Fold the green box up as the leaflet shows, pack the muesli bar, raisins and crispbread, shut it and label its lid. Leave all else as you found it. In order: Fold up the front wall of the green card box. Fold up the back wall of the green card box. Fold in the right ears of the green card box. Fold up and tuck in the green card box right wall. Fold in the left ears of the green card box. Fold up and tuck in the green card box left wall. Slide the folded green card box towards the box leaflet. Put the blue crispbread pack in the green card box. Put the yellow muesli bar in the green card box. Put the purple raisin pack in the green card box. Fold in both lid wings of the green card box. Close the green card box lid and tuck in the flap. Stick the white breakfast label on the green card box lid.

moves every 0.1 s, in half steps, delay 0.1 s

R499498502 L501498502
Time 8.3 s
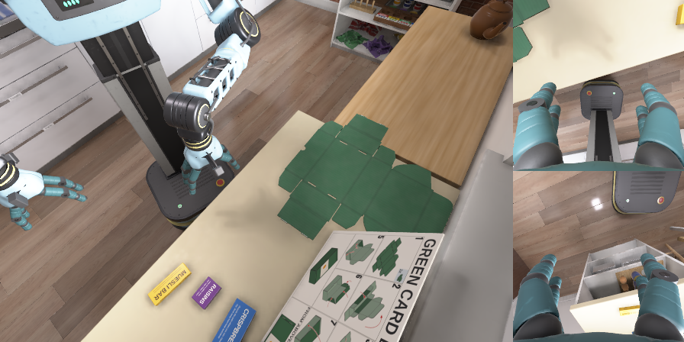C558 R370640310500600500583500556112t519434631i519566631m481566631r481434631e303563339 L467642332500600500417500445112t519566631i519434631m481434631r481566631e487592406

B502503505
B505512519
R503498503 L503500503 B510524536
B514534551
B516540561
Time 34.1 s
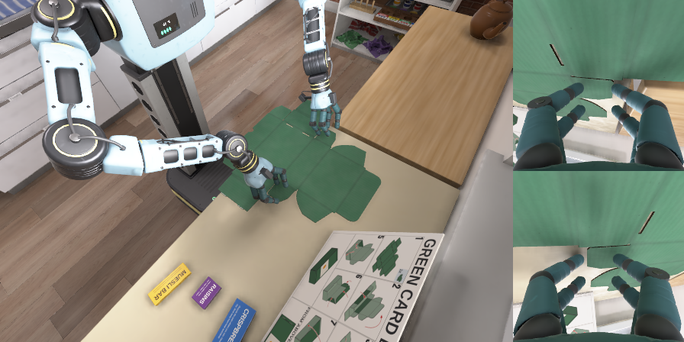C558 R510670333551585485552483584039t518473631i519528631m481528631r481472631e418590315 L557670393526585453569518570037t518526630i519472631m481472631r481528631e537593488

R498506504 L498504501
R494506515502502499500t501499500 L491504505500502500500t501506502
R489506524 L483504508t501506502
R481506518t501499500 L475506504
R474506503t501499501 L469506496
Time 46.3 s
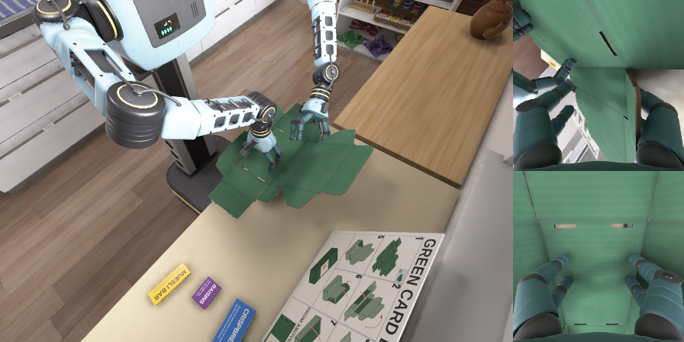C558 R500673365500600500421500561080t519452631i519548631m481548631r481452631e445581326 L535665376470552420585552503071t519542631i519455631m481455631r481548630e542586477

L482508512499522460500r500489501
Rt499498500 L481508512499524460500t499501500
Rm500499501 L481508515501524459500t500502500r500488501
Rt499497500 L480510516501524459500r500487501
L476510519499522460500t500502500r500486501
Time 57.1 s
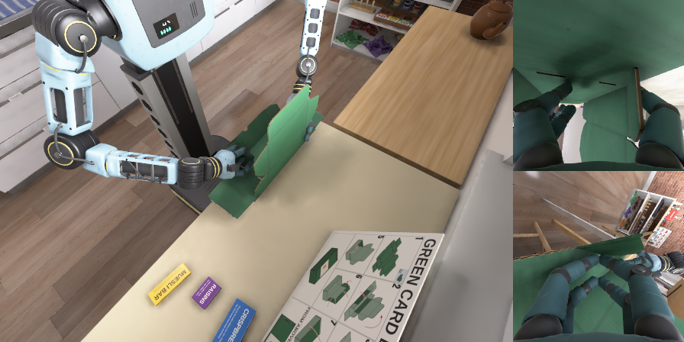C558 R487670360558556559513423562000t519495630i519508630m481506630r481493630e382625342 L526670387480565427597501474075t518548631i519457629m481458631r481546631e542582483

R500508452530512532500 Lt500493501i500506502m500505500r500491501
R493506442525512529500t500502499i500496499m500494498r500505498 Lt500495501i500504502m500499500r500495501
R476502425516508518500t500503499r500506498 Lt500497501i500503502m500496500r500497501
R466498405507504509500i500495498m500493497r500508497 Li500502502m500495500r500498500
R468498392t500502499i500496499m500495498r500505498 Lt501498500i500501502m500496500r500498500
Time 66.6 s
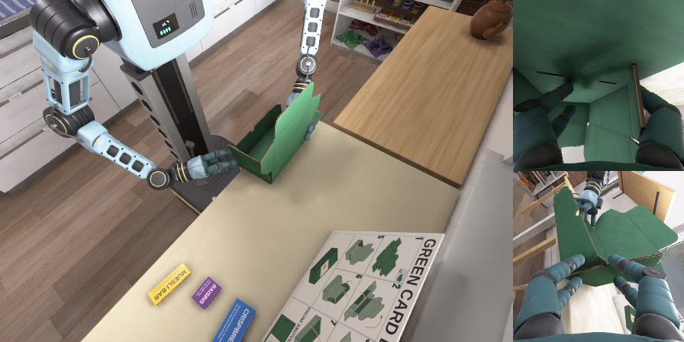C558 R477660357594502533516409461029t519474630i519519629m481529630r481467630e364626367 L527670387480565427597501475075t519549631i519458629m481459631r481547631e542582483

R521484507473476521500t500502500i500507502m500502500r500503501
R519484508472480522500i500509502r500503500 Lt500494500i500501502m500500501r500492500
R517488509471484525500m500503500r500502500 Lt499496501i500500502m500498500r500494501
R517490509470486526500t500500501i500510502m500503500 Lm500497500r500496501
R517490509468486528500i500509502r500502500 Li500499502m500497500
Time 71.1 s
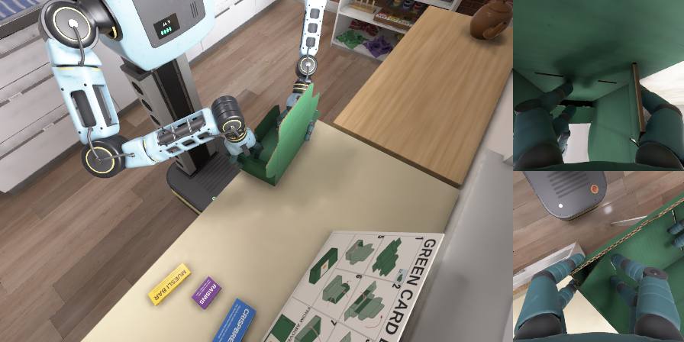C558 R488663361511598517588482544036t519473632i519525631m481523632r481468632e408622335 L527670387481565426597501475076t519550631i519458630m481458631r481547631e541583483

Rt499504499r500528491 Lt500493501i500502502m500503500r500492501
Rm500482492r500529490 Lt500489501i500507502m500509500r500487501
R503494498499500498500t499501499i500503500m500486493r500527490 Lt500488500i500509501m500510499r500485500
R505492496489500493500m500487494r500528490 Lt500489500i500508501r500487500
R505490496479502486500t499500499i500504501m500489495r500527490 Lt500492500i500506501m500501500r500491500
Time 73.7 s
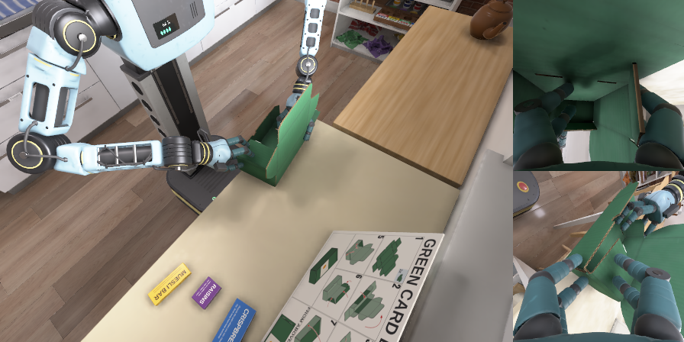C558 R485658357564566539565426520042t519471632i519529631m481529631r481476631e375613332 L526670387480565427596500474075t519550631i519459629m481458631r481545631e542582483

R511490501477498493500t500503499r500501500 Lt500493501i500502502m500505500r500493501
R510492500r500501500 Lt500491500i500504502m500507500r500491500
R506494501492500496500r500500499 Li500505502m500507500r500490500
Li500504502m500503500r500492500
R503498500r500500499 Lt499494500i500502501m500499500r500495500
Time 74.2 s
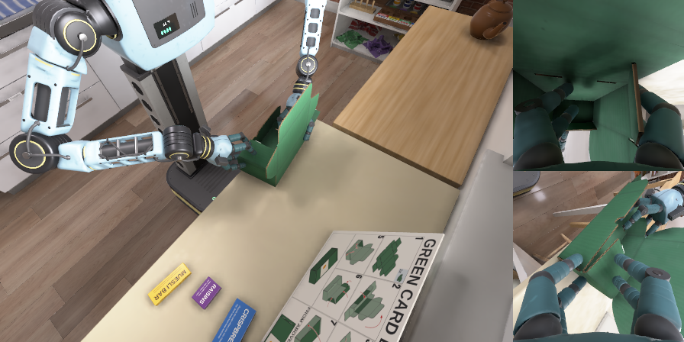C558 R487657357566569531562427529042t519471631i519529631m481529631r481473631e375614333 L527670387480565427597501474074t519548631i519458630m481464631r481543631e542582483

Lt499495501i500501502m500497500r500496500
Rr500499500 Lt500496501i500500502m500496500r500498500
R503500500495500504500 Lt500497501i500499502m500496500r500498500
R507502502488498514500 Li500498501m500496500r500499500
R509504505481494528500
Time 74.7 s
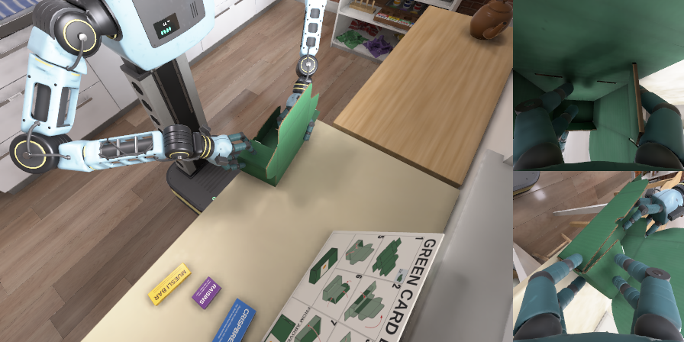C558 R487657358565570530563429531042t519471631i519529631m481529631r481472631e377614333 L526670387480565427597501474074t519550631i519459630m481460631r481545631e542582483

R512504506476494534500r500499501 Lt500495500i500499501m500499500r500497500
R513506507473494537500 Lt500493500i500502502m500503500r500493500
R513506507473494537500 Li500503502m500504500r500492500
R512508506473494537500t499501500r500499500 Li500501502m500503500r500494501
R512512506473496537500 Lt500495501i500500502m500499500r500496501
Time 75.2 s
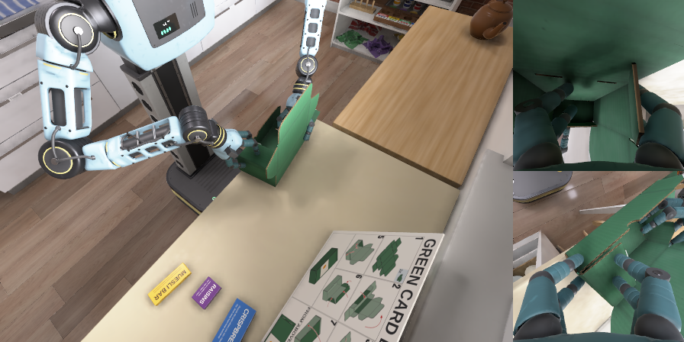C558 R488658359542589518577454545041t519472631i519529631m481529631r481471631e394620332 L526670387480565427597501474074t519549631i519459629m481461631r481544631e542582483

R511516504477498536500i500499500m500499500r500501500 Lt500496501i500499502r500497501
R510520503483498534500r500502500 Lm500497500r500498500
R507526499495498532500t500501500m500498500 Lt500496500i500498501
R503530495513500526500t500504500i500493499m500493499r500508499 Lt500495500i500500501m500501500r500495500
R502530493521502519500 Lt500493500i500502501m500504500r500492500
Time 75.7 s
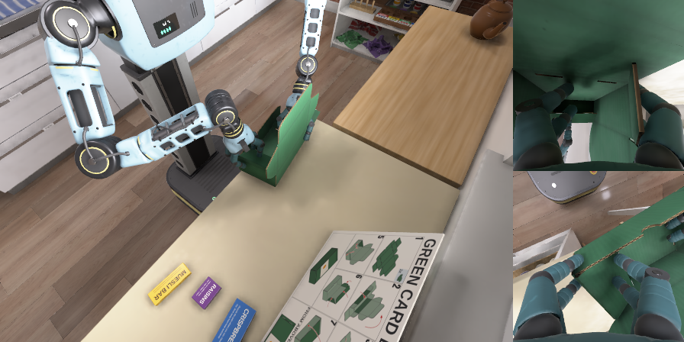C558 R489661360519598507584480551040t518472631i519528631m481528631r481470631e407621333 L526670387480565427597501474074t519550631i519459630m481459631r481545631e542582483

R501532494514502512500 Lm500503500r500493500
R503536498502502506500m500496499 Lt500495501i500500502m500501500r500495500
R503538500494500505500 Li500499502m500498500r500497500
R503534500492500503500 Lt500496501m500497500
R503524500 Li500498502m500497500r500498500
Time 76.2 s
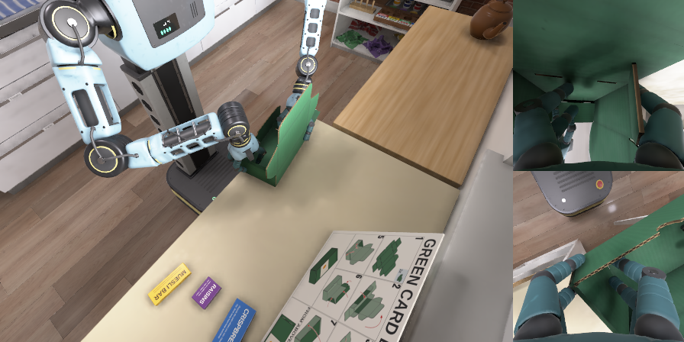C558 R489668359508599514586486549032t519474631i519522630m481523630r481473631e411622335 L526670387480565427597500474074t519549631i519459629m481461631r481544631e542582483

Lm500497500
Li500499502m500499500r500496500
Lt500494501i500501502m500502500r500494501
Lt500492501i500503502m500505500r500492501
Rt500508498i500491497m500490497r500513496 Lm500505500r500491500
R500506497500504500500t500512496i500484494m500483494r500520493 Lm500504500
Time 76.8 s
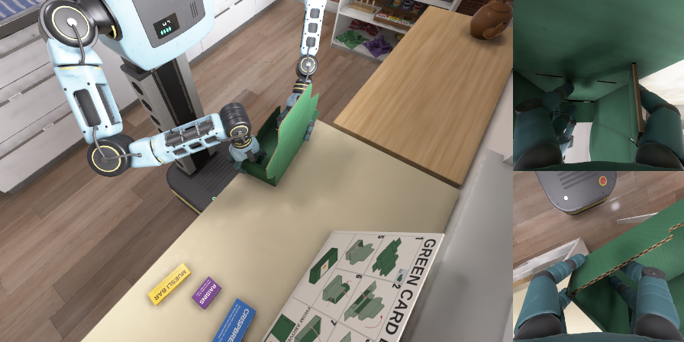C558 R489670359507599511586488549031t519475631i519522630m481522630r481473631e411622335 L526670387480565427597501474074t519549631i519459630m481461631r481544631e542582483

R499508496502508499500t499516495i500482493m500480493r500524492 Lm500501500r500493500
R499506496502510499500t499515496i500486495m500482494r500523493 Lt499494500i500501501m500498500r500495500
R500502497503510500500t499514496i500490496m500487495r500522492 Lt499495500i500500501m500497500r500497500
R500502500504510499500t499513496i500490496m500492497r500521492 Lt500496500i500499501m500496500r500498500
R500502500506510498500t499513496i500489495m500492497r500521492
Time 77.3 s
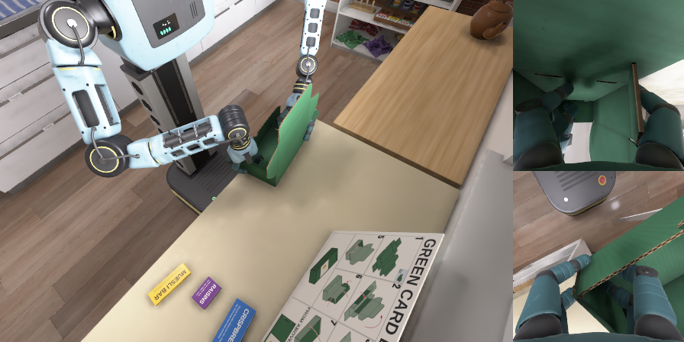C558 R488671358506599511589489544010t519483629i519508626m481507626r481483629e410623335 L526670387480565427597501474074t519549631i519459630m481461631r481544631e542582483

R499502498505510496500t500513495i500488494m500490495r500521491 Lt500496500i500498502m500497500r500498500
R496500498505510496500t500514495i500487494m500487494r500521491
R496500498506508495500i500486492m500485492 Li500497502m500498500
R499500498509506495500t499514494i500484492m500482491r500521490 Lt500497501
R499498498509504495500i500483490m500480489r500521489 Lr500499501
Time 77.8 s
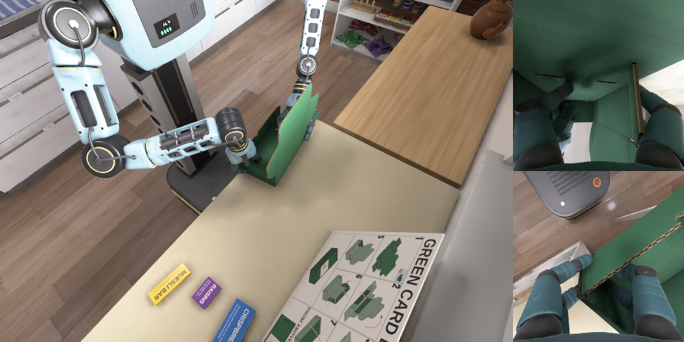C558 R487671358510598515591485538007t519485628i519508626m481510627r481486628e407623335 L526670387480565427597501474074t519549631i519458630m481458631r481545631e542582483

R499498498508502497500t499515494i500483490m500479488r500522489
R499498498t500515493i500482489m500478487r500523488 Lt500494500i500500501m500503500r500495500
Rt500516493i500481488m500477487r500524488 Lt500490501i500506502m500508500r500489500
Rt499517492i500480487m500476485r500525487 Lt500487500i500511501m500513499r500484499
Rt499517492i500479486m500475484r500526486 Lt500490501i500508502m500508500r500489500
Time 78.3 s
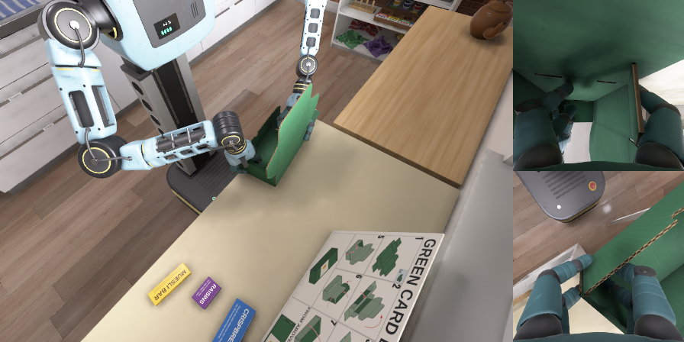C558 R487671358512598518591482537006t519485628i519507626m481511627r481486628e405623335 L527670387480565427597501474074t519549631i519458630m481460631r481544631e542582483

Rt499517491i500478485m500473483r500527485 Lt500493500i500505501m500501500r500493500
Lt500495500i500503501m500495500r500496500
Rt499519490i500476483m500472481r500528483 Lt500496500i500502501m500493500r500497500
Rm500471480r500529482 Lt500496500i500501501m500494500r500498500
Rt499520490i500475482m500470480r500530482 Lt500497500i500499501m500495500r500498500
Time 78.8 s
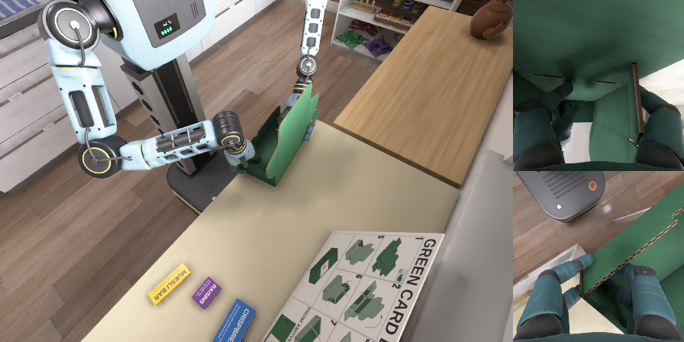C558 R487671358512598518591483537005t519486628i519507626m481510627r481486628e405623335 L527670387480565427597501474074t519548631i519458630m481464631r481543631e542582483

Rt500512494i500483490m500480489r500519490 Li500498502m500496500r500499500
Rt500502499i500497499m500496499r500503499
Rt500498500i500502500m500502500r500498500 Lm500498500r500499500
Rt500497500i500504500m500504500r500496500 Lt500497501m500498500
Rt499492501i500512501m500510501r500492501
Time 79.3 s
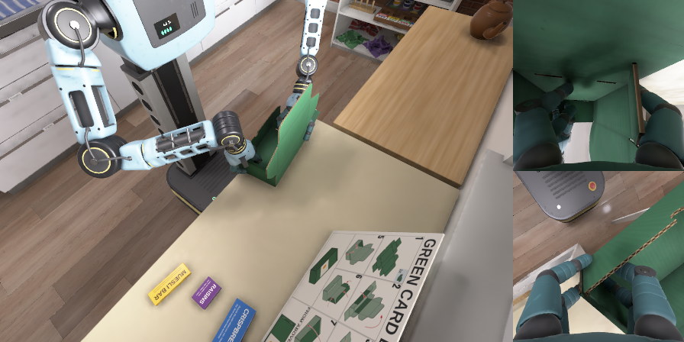C558 R487671358512598518591482536010t520483628i519509627m481513628r481484628e405623335 L526670387480565427596501474074t519549630i519459630m481458631r481545631e542582483

Rt499483502i500523503m500519502r500483502
Rt499480502i500521503m500522502r500483502 Lt500495500i500499501m500501500r500497500
Ri500515503m500520502r500489502 Lt500492500i500503501m500506500r500492500
Rt500497501m500515501 Lt500491500i500505501m500507500r500491500
Rt500503500m500509500 Lt500493501i500503502m500504500r500493501
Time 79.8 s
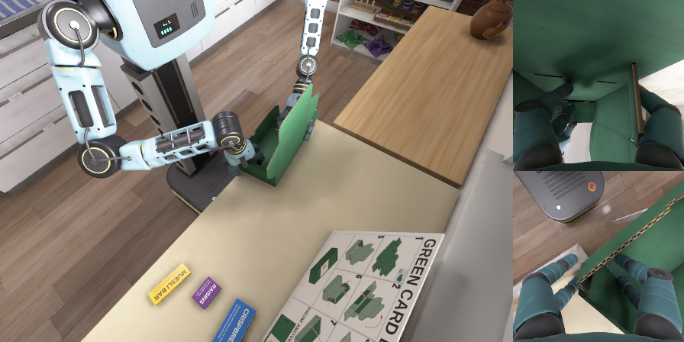C558 R487670358512598518592482536053t519463631i519532631m481539631r481467631e405623335 L527670387480565427596501474074t519549631i519458629m481461631r481544631e542582483

Rm500504500 Lt500495501i500502502m500499500r500495501
Rt500502500m500500501 Li500500502r500497500
Rm500497500 Lt500496500m500496500r500498500
Rm500495500 Lt500497500i500499502r500498500
R498500501497502502500m500493500 Li500498502m500497500r500498500
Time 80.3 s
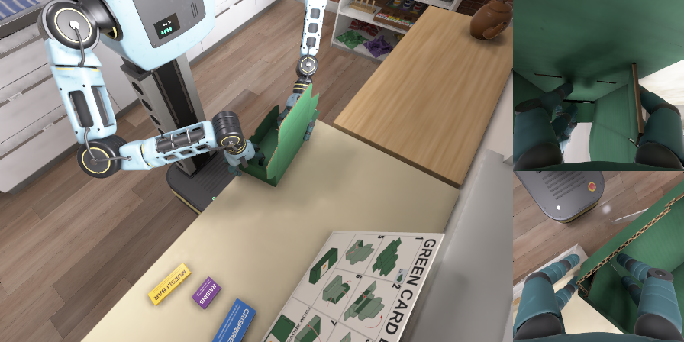C558 R487670358512598518592482536050t519467631i519533631m481542631r481467631e405623335 L527670387480565427597501474074t519549631i519458630m481460631r481544631e542582483

R499494506485506510500m500492500 Lr500499500
R499486508474508518500m500491500 Lm500498500
R499476508471508518500m500491500
R499462506477506516500m500492500
R500440503486504508500m500493500 Li500499501m500501500r500497500
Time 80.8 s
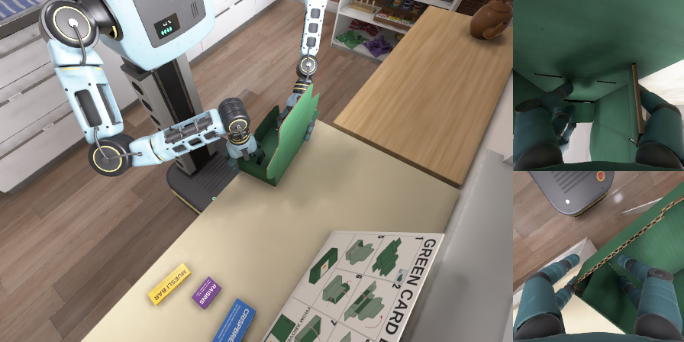C558 R487667359502600502594497533050t519467631i519533631m481534631r481467631e413623336 L527670387479565427596501474075t519549631i519458630m481458631r481545631e542582483

R500428500494506505500m500494500e530480484 Lt500496500r500496500
R502430493498514501500e524472476
R504448486500526500500e520468471 Li500499502
R508470481500536500500e515466470 Lr500497500
R509488480501542502500m500500499e512466470 Li500498502m500499500r500498500
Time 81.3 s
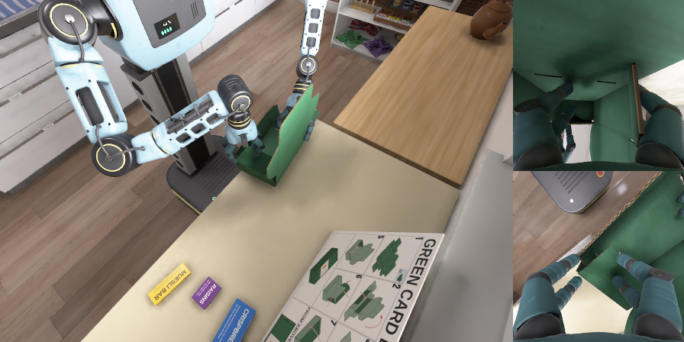C558 R487653357501600499598499520050t519467631i519533631m481529631r481467631e418617331 L526670387480565427596501474074t519549630i519458629m481458631r481545631e542582483

R511496476501544502500m500503500e509466473
R511500479502544499500m500504500e505478483 Lt499497501
R510500477500546500500 Li500497502
R510500477500546500500
R511500479500546500500 Lt500496501i500498502m500501500
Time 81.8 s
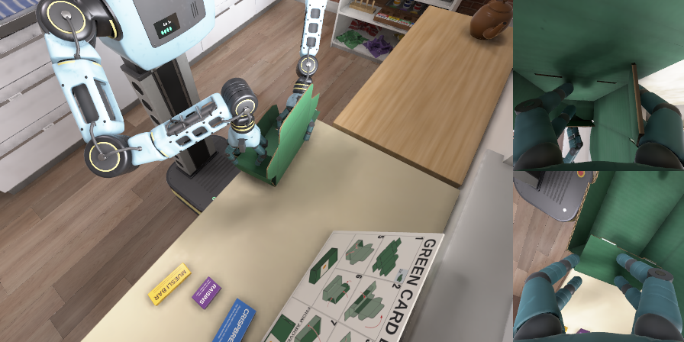C558 R490653352500600500599500484050t519467631i519533631m481532631r481467631e419613328 L526670387479565427596501474075t518550631i519458630m481458631r481545631e542582483

R511500479499544498500m500501500e505492493 Lt500494501i500501502m500503500r500494501
R510500477499544498500e504486489 Lt500493500i500503501m500505500r500492500
R510502477500542500500i500501500e504490492 Lt500492500i500504501m500506500r500491500
R508508484502534499500 Lt500493500m500504500r500493500
R506514488500522500500 Lt500495501i500502502m500500501r500495501
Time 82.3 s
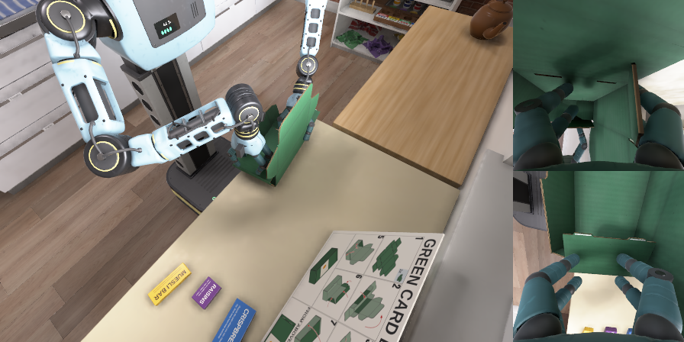C558 R492653347500600500588500453049t519467631i519532631m481533631r481467631e420612327 L527670387480565427597501474074t519548631i519458629m481463631r481543631e542582483

R502522493500512500500 Li500501502m500497500r500497501
R500528497 Lt500496500i500500502m500496500r500498500
R500536497 Lt500496500i500498502
R499540496i500499501m500497500r500503500 Li500500502m500499500r500496500
R496540495t499505500i500494500m500493499r500508499 Lt500495501
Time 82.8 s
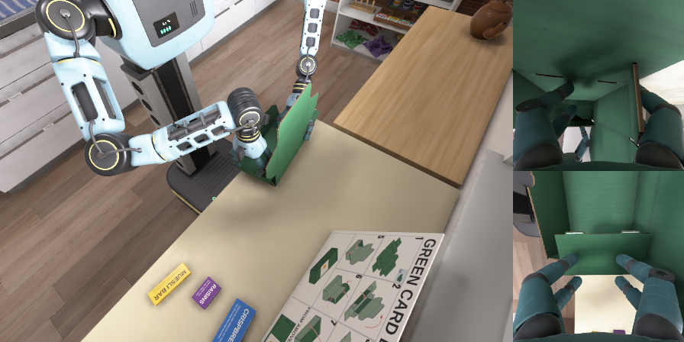C558 R493654347501600502586500448052t519464630i519532630m481533631r481467631e420612328 L526670387480565427597501474074t519550631i519459630m481460631r481545631e541582483

Li500498501
Li500499501
Ri500495501m500499500r500501500 Lt500492500i500501501m500503500r500493500
Rt499505501i500496501m500501500r500498500 Lt500490500i500504501m500506499r500490500
R497530492t499504501i500498501m500503500r500496500 Li500505501r500489500
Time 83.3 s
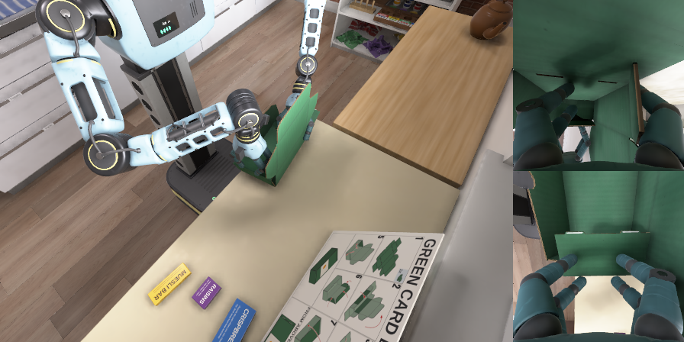C558 R493654348502600503585500448052t519464629i519532629m481527630r481474630e419613328 L526670387480565426597501474074t519550631i519459630m481462631r481544631e542583483

R495514494m500504500 Lt500492501i500503502m500502500r500492500
R493496495492498503500t499503502i500499502r500497501 Lt500494500i500501501m500498500r500495500
R492476496t499504501i500497501m500501500r500500501 Li500500501m500496500r500496500
R488464497495492497500m500499500r500501500e492478481 Lt500496500i500499501m500495500r500498500
R482466496499482486500t500501500i500499500m500501501r500499500 Li500499502
